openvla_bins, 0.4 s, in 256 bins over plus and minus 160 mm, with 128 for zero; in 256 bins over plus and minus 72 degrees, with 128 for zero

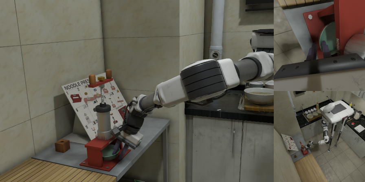R -73 247 1040, -38 85 38, -83 -49 27, 19. Base. Camera 501, -4 -97 -23

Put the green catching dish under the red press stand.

129 119 125 128 128 128 45 128 128 128
